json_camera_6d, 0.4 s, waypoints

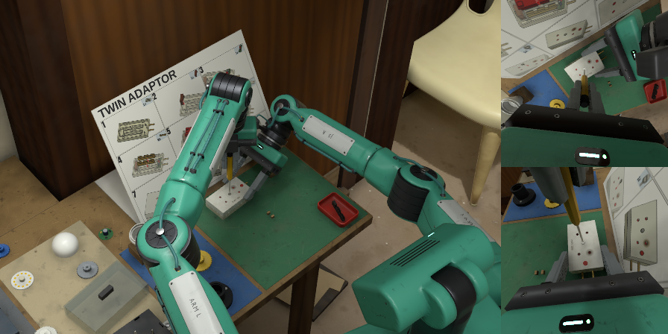R -28 46 1932, -56 82 7, -72 -53 46, 57. L -46 -11 1839, -2 67 74, 100 -2 5, 13. Camera 1493, 2 -67 -74
{"right": {"position": [-0.028, 0.046, 1.932], "rotation": [-0.414, -0.208, -0.886, -0.716, -0.527, 0.458], "gripper": 0.057}, "left": {"position": [-0.046, -0.011, 1.839], "rotation": [-0.052, -0.741, 0.670, 0.998, -0.025, 0.051], "gripper": 0.013}}

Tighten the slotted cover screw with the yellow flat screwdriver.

{"right": {"position": [-0.028, 0.048, 1.934], "rotation": [-0.417, -0.206, -0.885, -0.715, -0.527, 0.460], "gripper": 0.047}, "left": {"position": [-0.045, -0.009, 1.841], "rotation": [-0.053, -0.742, 0.668, 0.998, -0.025, 0.052], "gripper": 0.000}}
